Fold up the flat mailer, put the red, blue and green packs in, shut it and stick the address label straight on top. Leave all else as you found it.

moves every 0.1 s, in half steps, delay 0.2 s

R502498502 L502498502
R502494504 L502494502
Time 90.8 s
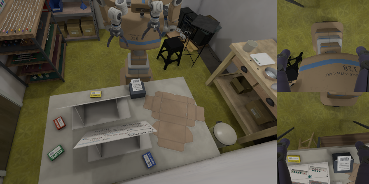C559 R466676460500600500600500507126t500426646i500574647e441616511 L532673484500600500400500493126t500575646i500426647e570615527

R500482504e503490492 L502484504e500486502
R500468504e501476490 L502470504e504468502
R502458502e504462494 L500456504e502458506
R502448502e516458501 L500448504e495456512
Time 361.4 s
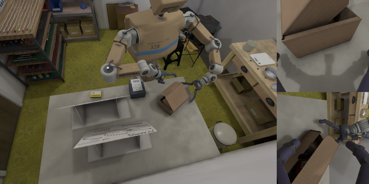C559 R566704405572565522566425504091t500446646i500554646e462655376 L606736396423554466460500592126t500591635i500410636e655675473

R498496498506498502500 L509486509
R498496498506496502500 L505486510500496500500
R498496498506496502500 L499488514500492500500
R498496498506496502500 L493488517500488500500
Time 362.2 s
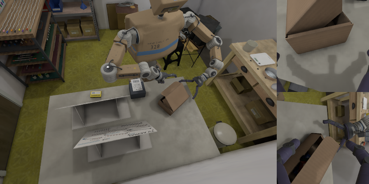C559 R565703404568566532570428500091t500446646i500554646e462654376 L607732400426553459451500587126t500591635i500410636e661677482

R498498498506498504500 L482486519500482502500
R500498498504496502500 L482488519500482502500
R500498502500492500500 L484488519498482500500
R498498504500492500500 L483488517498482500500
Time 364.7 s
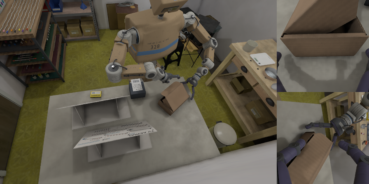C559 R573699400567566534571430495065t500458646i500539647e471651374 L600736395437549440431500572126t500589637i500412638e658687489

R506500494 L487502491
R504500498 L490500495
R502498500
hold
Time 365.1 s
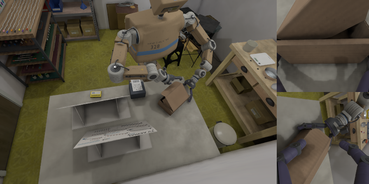C559 R575700398567566533571430494066t500459646i500540646e473651374 L597738392437550440431500572126t500589637i500412638e656689486

hold
hold
L498498502t500494504i500504503
hold
hold
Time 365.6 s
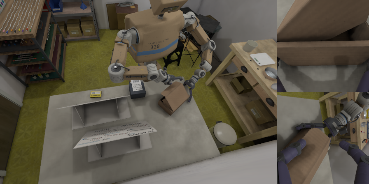C559 R576700398567566533571430494066t500459646i500541646e473651374 L596738392437550440431500572126t500588638i500413638e656689486

Lt500501499i500504503
Li500504503
Li500504503
Li500505503
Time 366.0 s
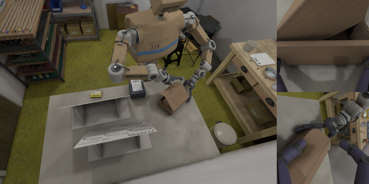C559 R575700398567566533571430494066t500459646i500541646e473651374 L596738392437550440431500572126t500585640i500417641e656689486

Lt500498502
Lt500491505i500515505
Lt500483507i500527507
Lt500482507i500529507
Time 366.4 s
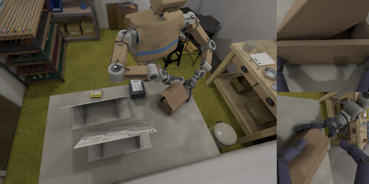C559 R576700398567566533571430494066t500459646i500541646e473651374 L596738392437550440431500572126t500585640i500421644e656689486

Lt500485505
Lt500478508i500531507
Lt500477508i500533507
Lt500476508i500535507
L500498500i500537506
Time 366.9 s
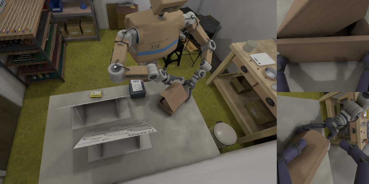C559 R575700398567566533571430494066t500459646i500541646e473651374 L596738392437550440431500572126t500578643i500429646e656689486

hold
hold
R500502498500498500500
R502506496500496500500
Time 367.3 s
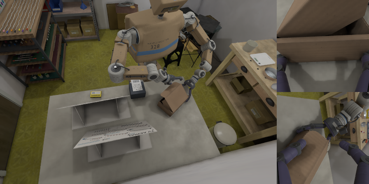C559 R575700398567566533571430494066t500459646i500541646e473651374 L596738392437550440431500572126t500578644i500429647e656689486

R502510496
R502514498500498500500
R500516500500498500500
R498516502
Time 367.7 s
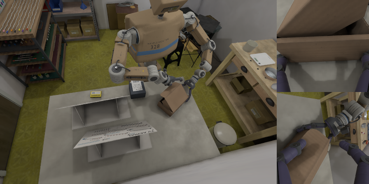C559 R576702397567566534572430495066t500459646i500541646e474652374 L596738392437550440431500572126t500578644i500429647e656689486

R498518502
R500518500
R502516498t500501500
R504514496
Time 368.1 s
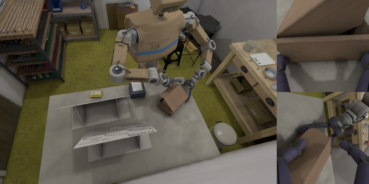C559 R576706396566566535572430496065t500459646i500541646e474654374 L596738392437550440431500572126t500578644i500429647e656689486

R506516494
R506514494
R506510494
R506504496
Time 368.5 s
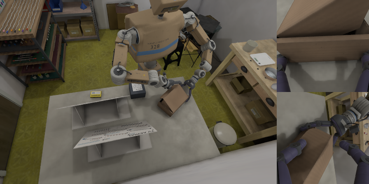C559 R577711395566566535572431495065t500459646i500541646e475657374 L596738392437550440431500572126t500578644i500429647e656689486

R504500498
hold
R500498502 Lt500477507i500538506
hold
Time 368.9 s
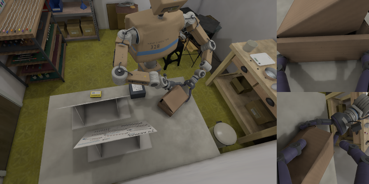C559 R578712394566566535572431495066t500459646i500541646e476657374 L596738392437550440431500572126t500578644i500429647e656689486

hold
R502498498
R504498496
R507498492
R509500489
R509504489t500502499
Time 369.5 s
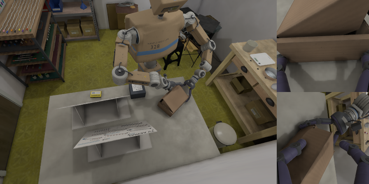C559 R579712394566566535572431495066t500458646i500541646e477657374 L596738392437550440431500572126t500578644i500429647e656689486

R507508490
R502508494
R500508498t500501500
hold
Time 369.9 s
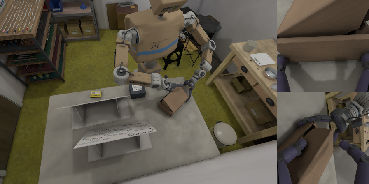C559 R580713391566566535572431495064t500460645i500541646e479658374 L596738392437550440430500572126t500578644i500429647e656689486

Rt500500501
hold
hold
R496502500i500488500 Li500539506
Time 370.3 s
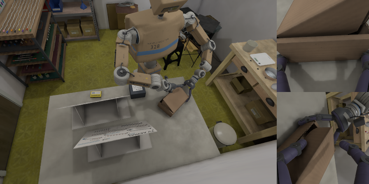C559 R580714391566566535572431495065t500459646i500541646e479658374 L596738392438550440430500572126t500578644i500429647e656689486

R492506499
R492510499i500488500
R492510499i500489500
R492506499t500508499i500492498
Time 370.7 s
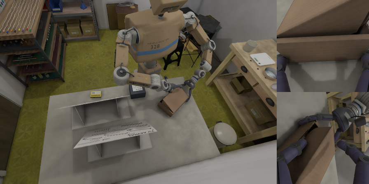C559 R580715391566566535572430495057t500460646i500533647e478659375 L596738392438550440430500572126t500578644i500429647e656689486

R490504501t500518497i500481494
R490504501t500526493i500471487
R492504501t500528491i500468485
R490504503t500524492i500472487
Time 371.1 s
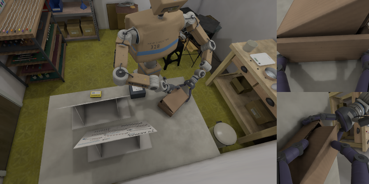C559 R578717391566566535572430495035t500468645i500520644e477660375 L596738392438550440430500572126t500578644i500429647e656689486

R488504503t500521493i500476490
R488504505t500516495i500483494
R486504505t500510498i500492499 Lt500478506i500540506
R489504507t500502500i500501502
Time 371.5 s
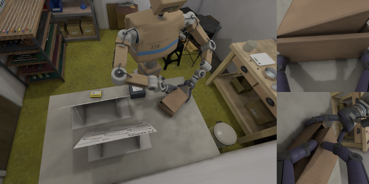C559 R576718392567566535571430495004t500483642i500504639e474661375 L596738392438550440430500572126t500578644i500429647e656689486

R493506510t500494503i500508505
R491510511t500493503i500510505
R489516511t500492503i500512505
R491522509i500519504
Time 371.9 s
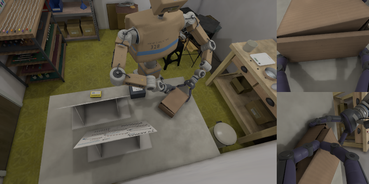C559 R574720393567566535571430496003t500484643i500504642e472662375 L596738392438550440430500572126t500577644i500429647e656689486

R495524508t500497501i500518503e504506500
R498516506i500516502
hold
Ri500503500
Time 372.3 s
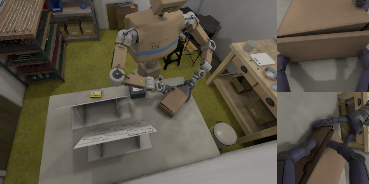C559 R572725394566566535572430496029t500478646i500524647e472663376 L596738392438550440430500572126t500577644i500429647e656689486

Ri500496499 L500496502500500500500
R500506502i500493499
R500518502
R498518502i500495500
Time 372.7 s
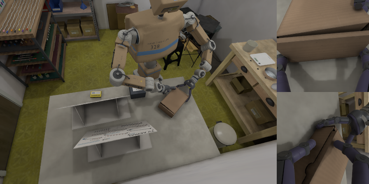C559 R572725394566566535572430496034t500478646i500528647e472663376 L596738392438550440430500572126t500578644i500430647e656689486

Ri500495500 L498498502
Ri500494499
Ri500493499
hold
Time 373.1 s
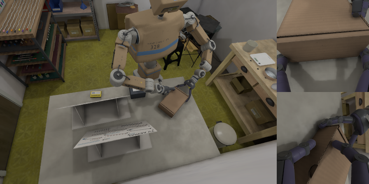C559 R572728394567566535571430496032t500478646i500526647e472665376 L596738392438550439430500572126t500578644i500430647e656689486

Ri500492498
hold
Ri500493498 Lt500481506i500536506
Lt500492503i500516504
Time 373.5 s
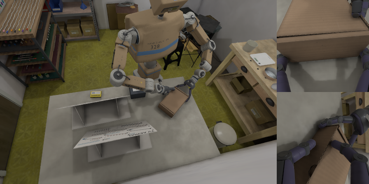C559 R572728394567566535571430496030t500478646i500524647e472665376 L596738392438550439430500572126t500578644i500430647e656689486

Ri500494498 Lt500501500i500499500
Lt500502500i500497500
Ri500494499 Lt500504498i500496499
Lt500510493i500488493
Ri500495499 Lt500514489i500482487
Lt500509493
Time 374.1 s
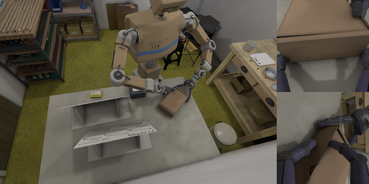C559 R572728394567566535571430496027t500478646i500522646e472665376 L596738392438550440430500572126t500582643i500425646e656689486

R500500502 Lt500502498i500491494
Li500498499
hold
Ri500496499
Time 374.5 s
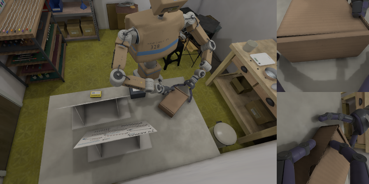C559 R573728394567566535571430496027t500478646i500521646e472665376 L596738392438550440431500572126t500593634i500409635e656689486

hold
R498498502
R498494502
R496484500 L500496502
R492470497i500498499
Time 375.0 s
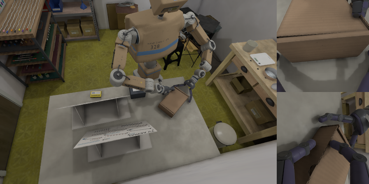C559 R572728394567566535572430496026t500478646i500520646e472665376 L596739392438550440431500572126t500591635i500410636e656689486

R481460490i500502500
R469456482i500504501
R460456473
R454458470
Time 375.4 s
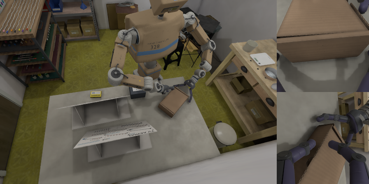C559 R568721391567566535572430496025t500478646i500520646e468661376 L596738392438550440431500572126t500591635i500410636e656689486

R462466477
R475476486
R486488495
R496494500
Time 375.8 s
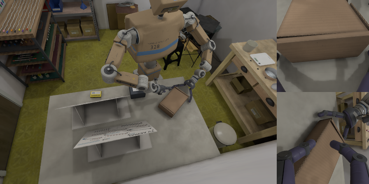C559 R561714386567566535571430496027t500478646i500522646e461657377 L596738392438550440430500572126t500591635i500410636e656689486

R500496502
hold
Lt500498502i500502502
R494494502496500500500 L502490506500498500500t500488508i500512508
R486488497494500502500 L503476510502496498500t500488508i500512508
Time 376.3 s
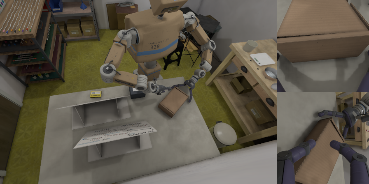C559 R560713385567566535572430496027t500478646i500522646e460656377 L596738392438550440430500572126t500591635i500410636e656689486

R473474492488498505500 L509456517502494496500t500488508i500513508
R459462487479498508500 L518436525502492496500t500490505i500511505
R445452484473498510500e465450509 L523426536498496494500t500492503i500511503
R435444481469496512500 L527426540493500489500t500492501i500510502
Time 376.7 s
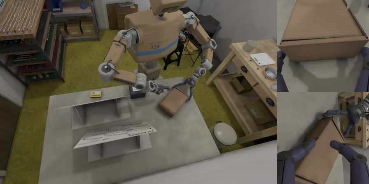C559 R555710384565570530573432501027t500478646i500522646e455652378 L598732394441552438428500569126t500578644i500422644e660686490

R433444479469496514500 L531438545485504485500t500495500i500514501
R445452482473498512500 L528456546476508478500t500495500i500513500
R459464487479498508500 L528468548470510474500t500491500i500512500
R472476494487498507500 L526476548468512471500t500490500i500511500e517478564
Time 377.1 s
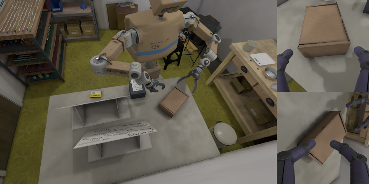C559 R542699378558580514578440517027t500478646i500522646e447642382 L604718403446552434429513569116t500569646i500436647e667679501

R486486497494498504500 L528482548466512469500t500491500i500512500
R496494500 L528482548464512469500t500493500i500512500
L525484544468512471500t500493500i500512500
L521484540472510476500t500492500i500512500
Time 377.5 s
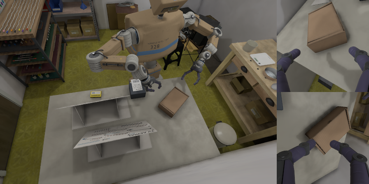C559 R537695377555583508580444523028t500478646i500522646e445640383 L610713412451547427439541568093t500559646i500449647e670676512

L516486531477508480500t500492500i500512500
L510490521485504487500t500491500i500512500
L505496510492502493500t500491500i500512500
L500498504t500491500i500512500
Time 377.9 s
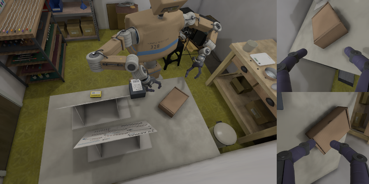C559 R537695377555583508580445523028t500478646i500522646e445640383 L615710420454540421455566560067t500548646i500464647e671671527

Lt500490500i500505500
Lt500488500i500505500
Lt500488500
Lt500488500
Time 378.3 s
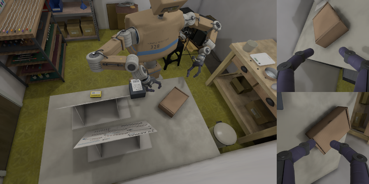C559 R537695376555583508580445523028t500478646i500522646e445640383 L616710421454539420456568559047t500538646i500475647e671671527

Lt500495499i500509498
Lt500497500i500501500
Lt500498500 B498498502
B493494508
